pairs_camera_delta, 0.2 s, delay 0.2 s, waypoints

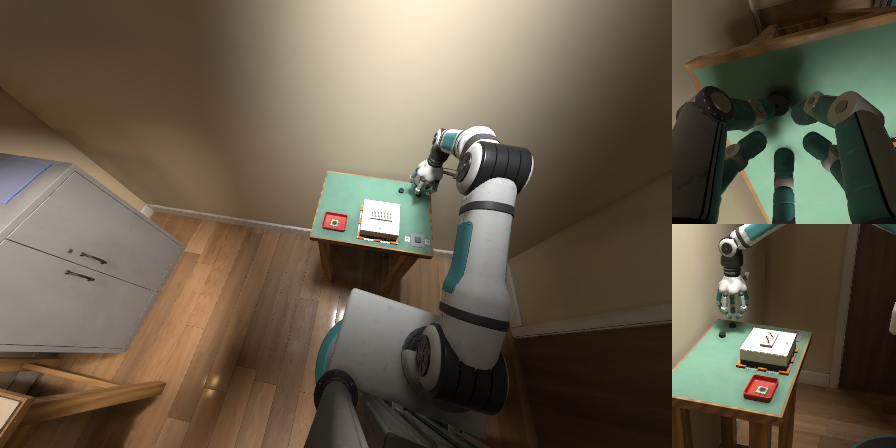R 378 -159 988, -1 51 86, -97 19 -12, 34, tips 0 -26 146, 22 -7 145, 15 20 145, -15 20 145, -22 -7 145. Camera 834, 0 -51 -86

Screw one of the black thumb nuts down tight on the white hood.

position x=+4 y=-1 z=+6 rotation rx=+0.4 ry=+0.2 rz=-0.1 grip=-5 thumb thumb_x=+0 thumb_y=+1 thumb_z=+0 index index_x=+0 index_y=+0 index_z=+0 middle middle_x=+0 middle_y=-1 middle_z=+0 ring ring_x=+1 ring_y=-1 ring_z=+0 little little_x=+0 little_y=+0 little_z=+0
